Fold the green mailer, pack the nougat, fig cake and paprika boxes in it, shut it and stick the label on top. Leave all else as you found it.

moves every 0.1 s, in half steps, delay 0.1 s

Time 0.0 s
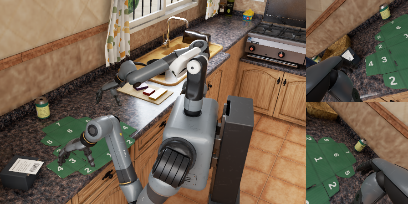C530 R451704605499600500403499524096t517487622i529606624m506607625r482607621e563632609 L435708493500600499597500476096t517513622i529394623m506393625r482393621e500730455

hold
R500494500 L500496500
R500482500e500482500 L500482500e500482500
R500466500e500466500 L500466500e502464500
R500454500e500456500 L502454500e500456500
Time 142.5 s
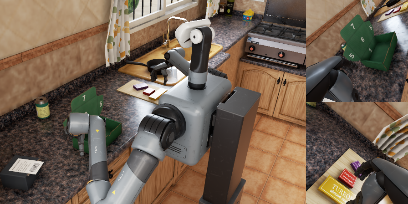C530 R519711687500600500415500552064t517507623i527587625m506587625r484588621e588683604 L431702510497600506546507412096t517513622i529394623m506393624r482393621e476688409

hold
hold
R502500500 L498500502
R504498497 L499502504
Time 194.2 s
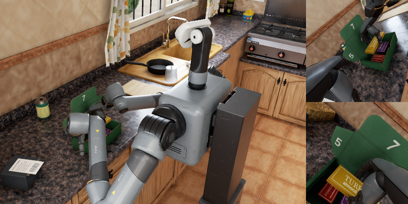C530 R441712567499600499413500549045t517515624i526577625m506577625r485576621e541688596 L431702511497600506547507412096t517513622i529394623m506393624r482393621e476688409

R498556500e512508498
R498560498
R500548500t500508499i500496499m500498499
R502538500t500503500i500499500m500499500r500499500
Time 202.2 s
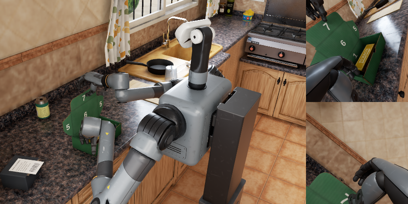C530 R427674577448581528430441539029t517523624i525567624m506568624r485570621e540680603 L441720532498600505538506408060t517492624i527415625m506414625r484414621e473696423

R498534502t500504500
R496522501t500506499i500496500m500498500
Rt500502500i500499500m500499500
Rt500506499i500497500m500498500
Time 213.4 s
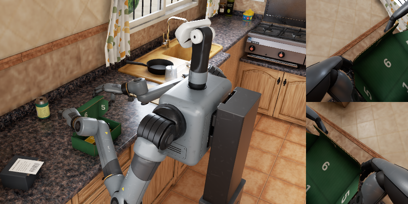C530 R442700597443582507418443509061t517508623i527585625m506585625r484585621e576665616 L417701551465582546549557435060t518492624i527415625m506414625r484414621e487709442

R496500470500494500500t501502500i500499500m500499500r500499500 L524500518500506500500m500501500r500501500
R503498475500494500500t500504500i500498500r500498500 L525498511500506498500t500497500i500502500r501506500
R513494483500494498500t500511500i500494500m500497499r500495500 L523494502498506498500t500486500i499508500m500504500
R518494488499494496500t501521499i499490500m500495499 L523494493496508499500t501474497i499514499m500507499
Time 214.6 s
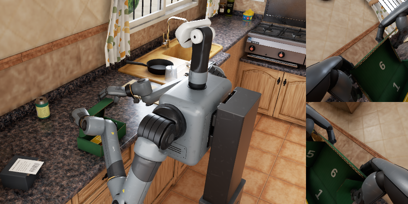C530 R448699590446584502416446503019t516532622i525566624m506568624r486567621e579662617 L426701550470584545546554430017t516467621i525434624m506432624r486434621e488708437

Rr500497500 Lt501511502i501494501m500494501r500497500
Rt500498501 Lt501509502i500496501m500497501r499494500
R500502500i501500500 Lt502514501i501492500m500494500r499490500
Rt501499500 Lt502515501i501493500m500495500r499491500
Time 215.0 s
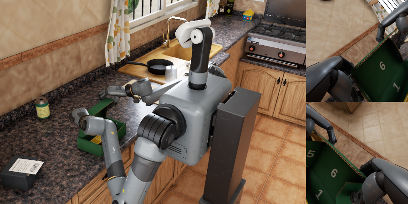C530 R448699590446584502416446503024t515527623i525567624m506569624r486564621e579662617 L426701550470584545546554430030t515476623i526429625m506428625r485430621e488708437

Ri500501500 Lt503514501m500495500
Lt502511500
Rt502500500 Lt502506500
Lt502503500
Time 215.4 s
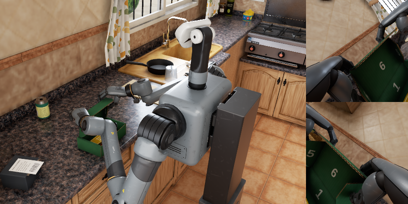C530 R448699590446584502416446503026t515526623i525569625m506569624r486564621e579662617 L426701550470584545546554430049t517489624i526423625m506423625r485424621e488709437

Lt502500500
Lt502499500
R500500498e506528491 Lt502497500
Re508554478 Lt502497500
Rt501500500e513564471 Lt501496500
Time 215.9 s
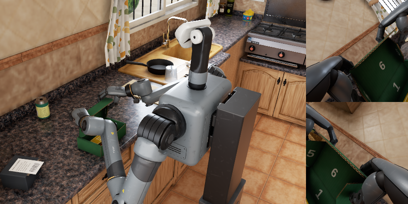C530 R448699590446584502416446503027t515525623i526569625m506569624r486564621e580667615 L426701550470584545546554430048t517488623i526423625m506423625r485423621e488709437

R500502498e510566467 Lt501496500
Re509568462 Lt501495500
Re505570456 Lt501495500
R499500496500500500500e502572449 Lt502494500
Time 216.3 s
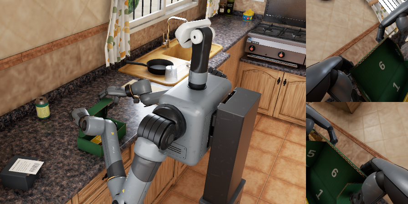C530 R448699590446584502416446503028t515525623i526569625m506569624r486564621e582681607 L426701550470584545546554430046t517486624i526423625m506423625r485423621e488709437

Re499574443
Re495574436 Lt502495500
Re489572427 Lt501495500
Re484570420
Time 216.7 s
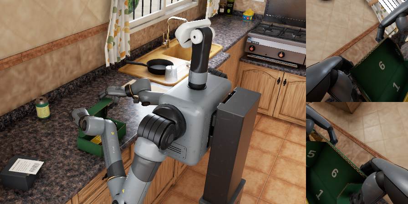C530 R448699590445584502416445504028t515524623i526569625m506569624r486564621e581696594 L426701550470584545546554430043t517483624i526423625m506423625r485423621e488709437

R501502496e480562418
Re485538444
hold
hold
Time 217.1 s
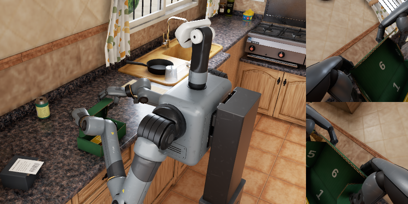C530 R448699590445584502416445504028t515524623i526569625m506569624r486564621e578704583 L426701550470584545546554430042t517482624i526423625m506423625r485423621e488708437

hold
R502500502 L500498502t502500500i500497500m500497500r500497500
R503498504t500501500i500499500 Lt502501500
R503498505t500499500i500501500m500501500r500501500 L501498504t502502500
R503498505t500498500i500502500m500502500r500502500
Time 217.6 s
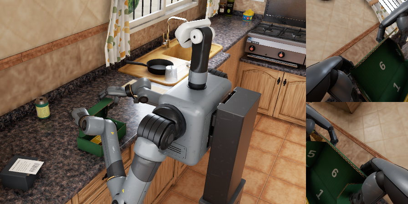C530 R448699590446584502416446504029t515524623i526570625m506569624r486564621e578704584 L426701550470584545546554430046t517484624i526421625m506421625r485421621e487709438

R504498507t500497500i500503500m500503500r500503500 L503498504t502502500
R504496507498498502500t500497500i500503500m500504500r500504500 L503494504502502500500
R505488507494490509500t501492500i501508500m500508500r499510500 L506486501512504500500
R507478507491484518500t502491500i501509500m500508500r499513500 L508476498521508502500
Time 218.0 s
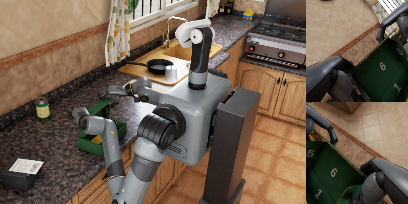C530 R449698592443582499418443502039t515519623i526575625m506574624r485569621e580702586 L426699551471582549545557431050t517487624i527421625m506420625r485421621e488708437

R511472502496486521500t503491500i501508499 L512472498520506508500t501499500
R512470498502492522500i500502500 L513472495517504513500
R513480493506496517500i500499500 L515482493513502514500
R513494491505498513500 L513492493508502511500t501498499
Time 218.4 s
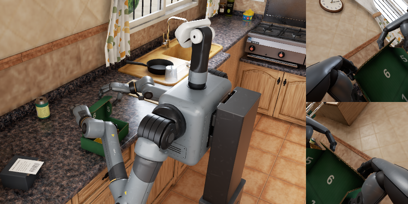C530 R451692591432573494427432496054t517509623i527581625m506579624r485579621e586699588 L429694550467573560537568437050t517487624i527421625m506420625r485421621e492709434

R513506491502496510500t501503500i500499500r500499500 L515504493507504507500
R517514493500492510500t501510500i500497500m500499500r500496500 L516512491509508506500
R520516490498488513500t501516499i500494500m500497500 L518516488511512506500t501497500
R522514487497484517500t501519498i499490499m500496499 L520516486513514505500
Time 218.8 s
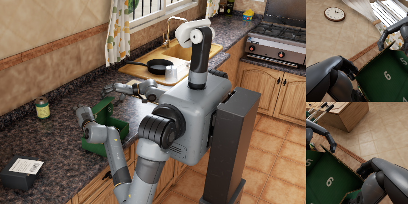C530 R454694590427568492432427492051t517513623i527581625m506579624r485577621e593695590 L432695549466568565531574440050t517487623i527421625m506420625r485421621e496708428

R520514488495480517500t501511499i499491499m500497500 L520514486516518507500
R521516492497480515500t500505500m500496500r500496500 L518514488515520505500
R515510501498490509500t500501501i500496500r500495500 L509510492511512502500
R505504503t499499500i500497500
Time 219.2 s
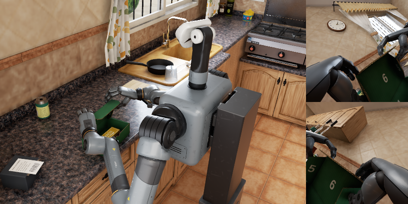C530 R458696588422559481443419486036t517523623i526576624m506575624r485574621e597677605 L436698546473559576520581444049t517486623i527421625m506420625r485421621e493703418

Rt499497500i500498500m500500501 L500502500500500500500t500499501
hold
Rt500497500m500501500 L500500502
Ri500499500
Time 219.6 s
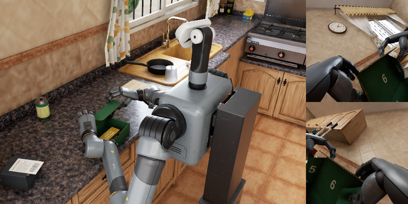C530 R458696588421559481443419487038t516521623i526577625m506574625r485571621e597676605 L436698546473558577519581445048t517485624i527421625m506420625r485421621e493702418

Lt501500500
Rt500499500m500501500 Lt501501500
hold
Rt500499501
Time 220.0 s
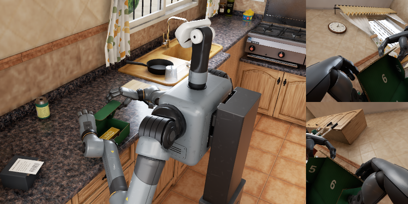C530 R458696588421559481443419486041t516519623i526578625m506575624r485571621e597676605 L436698546473558576519581445048t517485624i527421625m506420625r485421621e493702418

Lt501501500
hold
L500498502500502500500
Rt501500500 L502490502493504497500t501501500
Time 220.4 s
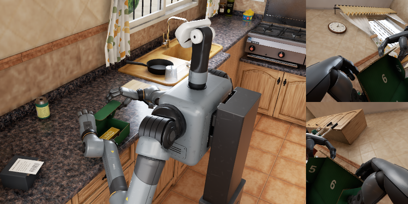C530 R458696588421559481443419486042t516518624i526578625m506575624r485571621e597676605 L436698546473559577519581445048t516485624i527421625m506420625r485421621e492702418

L508480500489508496500t501501500
L514480499487516496500
L518488498485520497500
L518496498487516496500t502499500
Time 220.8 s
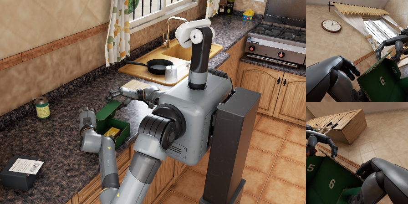C530 R458696588421559481443419486042t516518624i526578625m506575624r485571621e597676605 L439695546482566573515575435050t516488624i527421625m506420625r485421621e479693413

L514504499493512497500
L513510502500504498500t502498500
L509512504504494501500
L509512504513484504500
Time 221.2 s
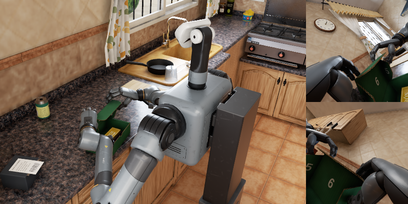C530 R458696588421559481443419486042t517518624i526577625m506575624r485571621e597676605 L441696546484567573514574435048t517485624i527420625m506420625r485421621e478691412

L509510504517478505500t502500500
L505508503513484502500
Lt502501500
L498504502i500501500
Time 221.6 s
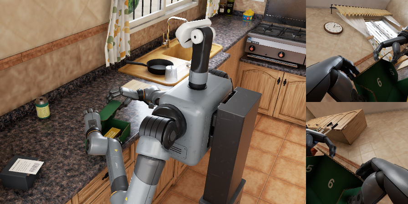C530 R458696588421559481443419486042t517517624i526576625m506575624r485571621e597676605 L442697546476561575518579442048t517485623i527420625m506420625r485421621e492701416

hold
hold
Lt502502500
R502504500503498504500 L500504502500502502500
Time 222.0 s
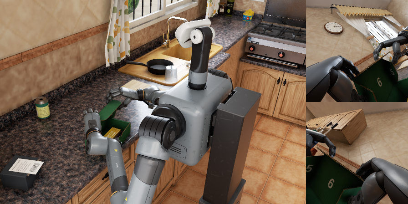C530 R458696588421559481443419486042t517517624i526576625m506575624r485571621e597676605 L442697546477561576518579442049t517486623i527420625m506420625r485421621e492701417

R504508497505498507500 L498510502500510508500
R503510495506498509500 L496514503500514512500
R503514493506498511500 L496514503500516510500
R503514495508496511500 L496514503500514510500
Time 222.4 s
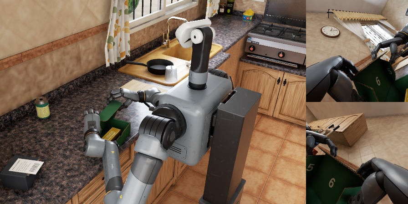C530 R459698587418554482449416482042t516518624i526577625m506575624r485571621e597674606 L442699547479560577507580440050t518487623i527421625m506420625r485421621e484696413

R503514495508496509500 L495512503502514510500t500499501
R503512495505498507500 L494510501502512508500
hold
R500506498 Lt500498500
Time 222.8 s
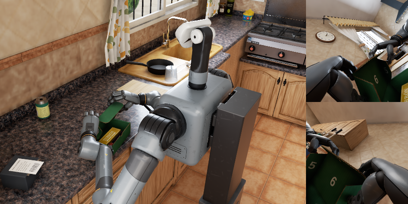C530 R460699586416551483453414478043t517518624i526578625m506575624r485571621e597673607 L441701547482559579498580440050t518487624i526421625m506420625r485421621e477690411

Lt500498500
hold
R500506498502498500500 L500502502500500502500t499497500
R502510498503498504500 L504506501500502502500
R504516497505496505500 L506512501499504504500
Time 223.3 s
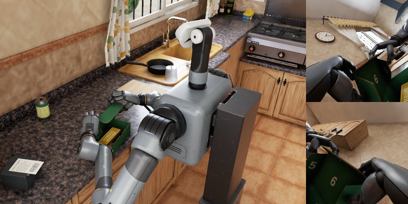C530 R460700586415550482454414477043t516518624i526579625m506575624r485571621e596673607 L442701547482559579498580440050t517487624i526421625m506420625r485421621e477690411

R504518497505496503500 L506514501
R504520499505496503500e490488510 L507514503499502504500
R504522499505496503500e490490510 L507516503499504504500
R504524501505494503500e491496506 L507520503499506506500t502500500
